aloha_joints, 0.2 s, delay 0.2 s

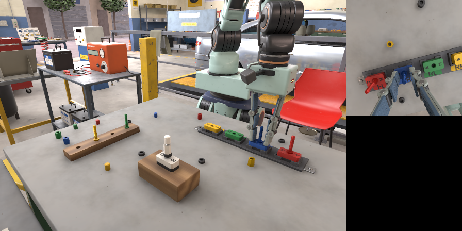R joints -47 31 -6 102 4 47 39, 393 337 928, 0 0 -100, 0 -100 0, 27. Torso joints 359. Base. Camera 917 512 1201, -67 -63 -39, -68 73 -1
[-0.825, 0.549, -0.100, 1.778, 0.073, 0.818, 0.689, 0.20, 0.359, 0.000, 0.000, 0.000]

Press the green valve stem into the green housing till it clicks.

[-0.827, 0.493, -0.104, 1.749, 0.064, 0.902, 0.695, 0.20, 0.359, 0.000, 0.000, 0.000]
